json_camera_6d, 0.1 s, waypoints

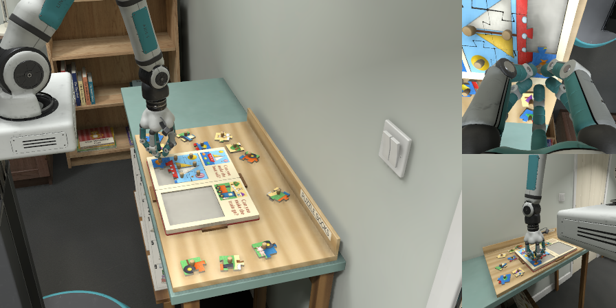R -220 -11 1593, -1 85 53, -85 -29 45, 20, tips 0 -18 146, 17 -6 147, 10 15 147, -10 15 146, -18 -5 146. Base. Camera 911, 1 -85 -53
{"arm": {"position": [-0.220, -0.011, 1.593], "rotation": [-0.533, 0.442, -0.721, -0.846, -0.288, 0.449], "gripper": 0.020, "thumb": [0.000, -0.018, 0.146], "index": [0.017, -0.006, 0.147], "middle": [0.010, 0.015, 0.147], "ring": [-0.010, 0.015, 0.146], "little": [-0.018, -0.005, 0.146]}, "base": [0.000, 0.000, 0.000]}

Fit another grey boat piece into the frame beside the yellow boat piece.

{"arm": {"position": [-0.195, -0.030, 1.610], "rotation": [-0.533, 0.440, -0.723, -0.846, -0.289, 0.448], "gripper": 0.020, "thumb": [0.000, -0.018, 0.147], "index": [0.017, -0.006, 0.147], "middle": [0.010, 0.015, 0.147], "ring": [-0.011, 0.016, 0.147], "little": [-0.018, -0.005, 0.147]}, "base": [0.000, 0.000, 0.000]}
